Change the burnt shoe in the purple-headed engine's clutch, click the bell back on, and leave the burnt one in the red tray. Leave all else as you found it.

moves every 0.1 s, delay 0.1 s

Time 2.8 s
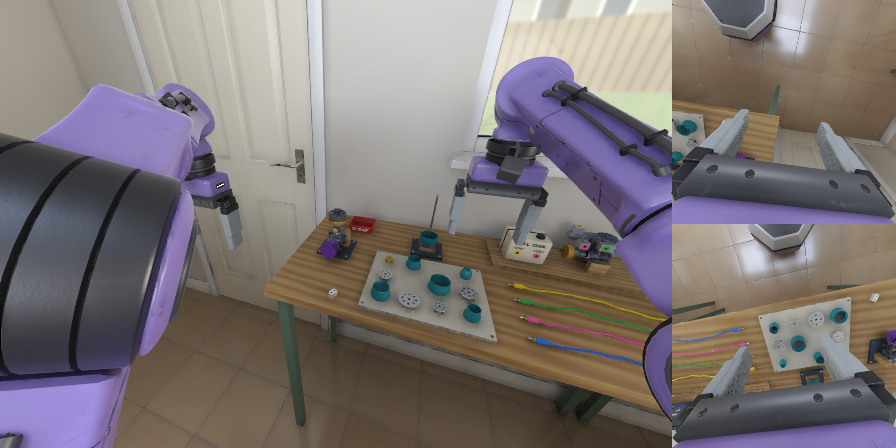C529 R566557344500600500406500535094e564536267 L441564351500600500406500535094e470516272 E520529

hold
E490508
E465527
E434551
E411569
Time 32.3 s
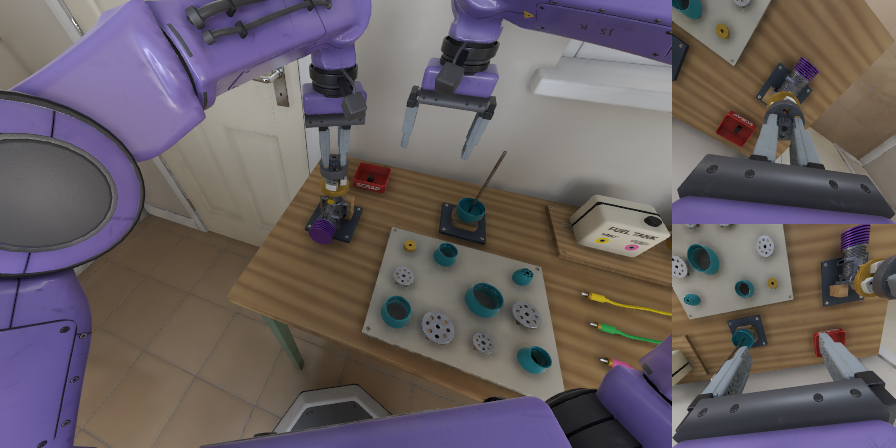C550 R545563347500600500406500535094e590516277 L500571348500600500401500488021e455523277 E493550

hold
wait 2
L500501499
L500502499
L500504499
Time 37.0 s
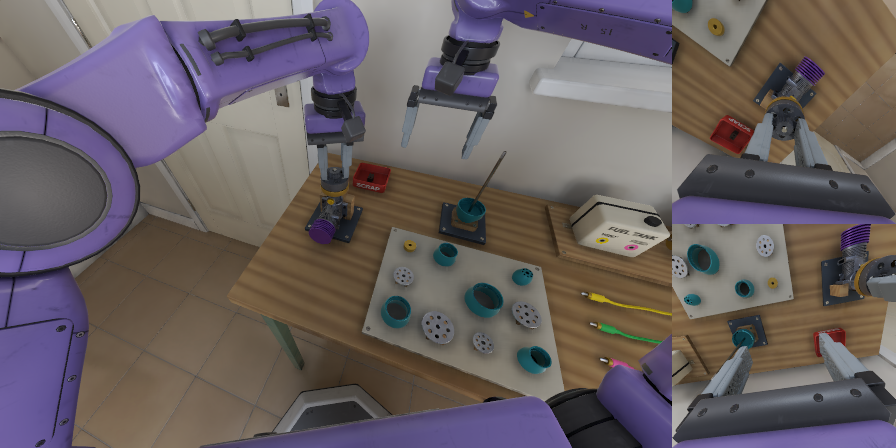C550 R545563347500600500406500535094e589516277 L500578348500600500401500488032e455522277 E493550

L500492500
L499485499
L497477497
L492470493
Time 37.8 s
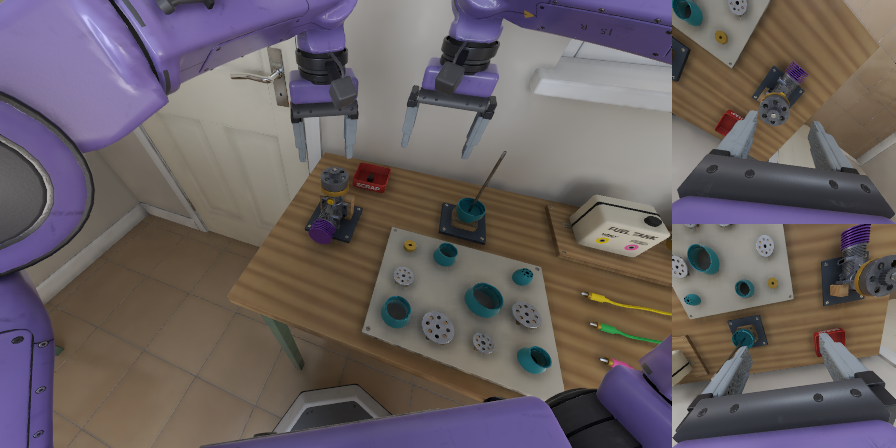C550 R545563347500600500406500535094e589516277 L495563344500600500401500488085e452518274 E493550

L484476487
L490485492
hold
hold
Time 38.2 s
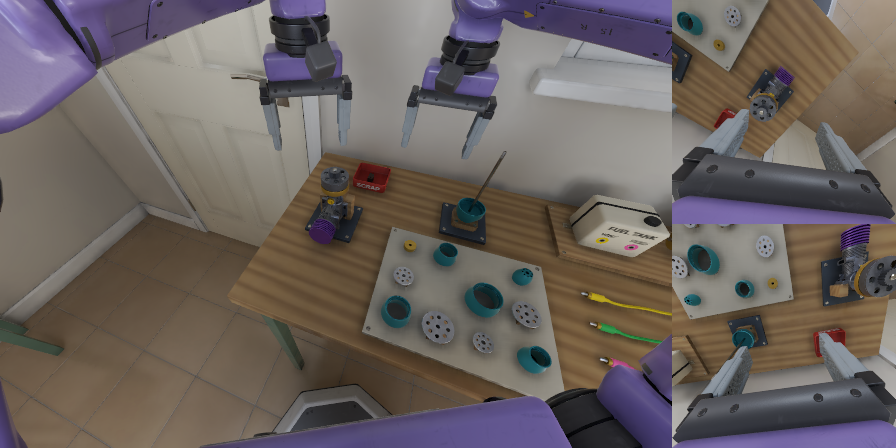C550 R545563347500600500406500535094e590516277 L490555340500600501401500488094e448514269 E493550

hold
hold
hold
hold
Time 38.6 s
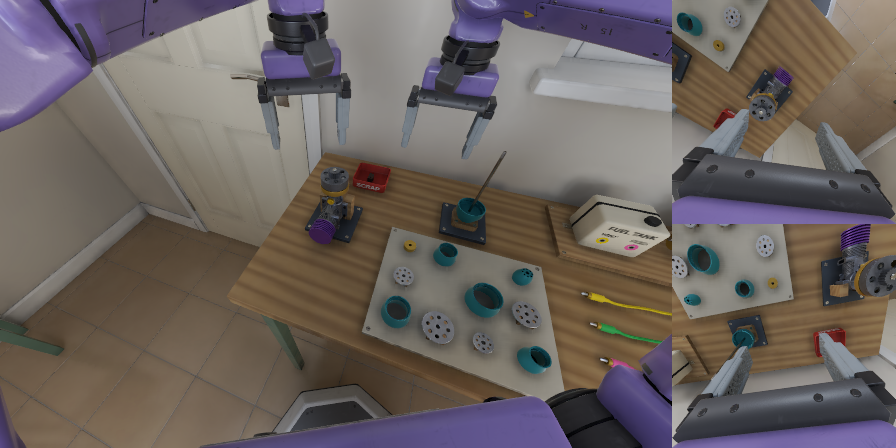C550 R545563347500600500406500535094e589516277 L490555340500600500401500488094e448513269 E493550

hold
hold
hold
hold
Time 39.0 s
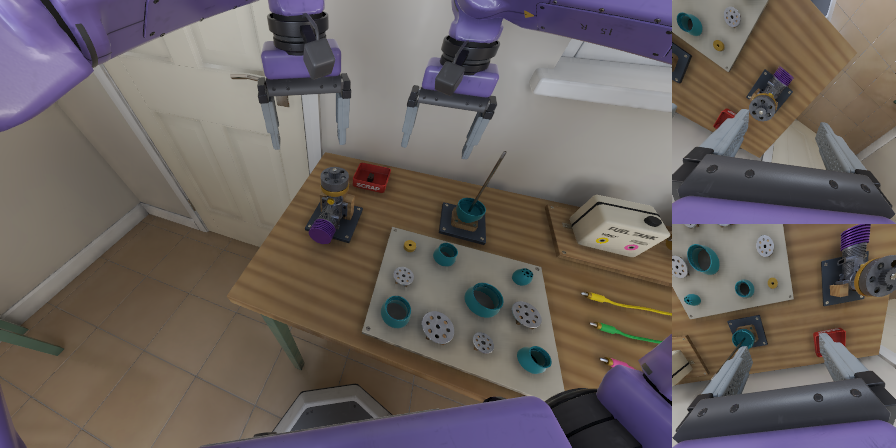C550 R545563347500600500406500535094e589516277 L490555340500600500401500488094e448513269 E493550

done
